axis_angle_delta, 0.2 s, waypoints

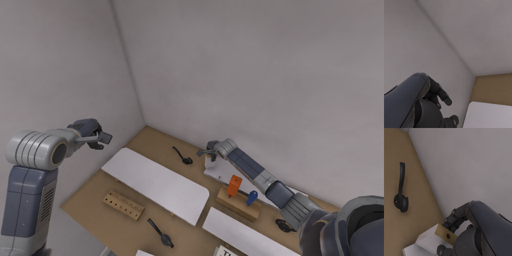R 582 -216 985, 0 -1 -100, 100 -1 0, 24, tips 15 26 124, 23 65 125, 6 65 125, -10 41 66, -22 39 59. L 517 212 1287, 26 -1 -97, -97 0 -26, 10, tips 15 -29 125, 16 -64 125, 6 -44 74, -10 -41 66, -21 -39 59. Base. Camera 114 -16 1706, 69 -14 -71, -20 -98 0

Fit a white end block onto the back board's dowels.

right position: 0.0 0.0 0.0; gripper: 1.9; thumb: 0.0 0.3 0.0; index: 0.0 0.1 0.0; middle: 0.0 -0.2 0.0; ring: 0.0 0.0 0.0; little: 0.0 0.0 0.0
left position: 0.0 0.0 0.0; gripper: 1.0; thumb: 0.1 0.0 0.0; index: 0.0 0.0 0.0; middle: 0.0 0.0 0.0; ring: 0.0 0.0 -0.1; little: -0.1 0.0 0.0
base: 0.0 0.0 0.0
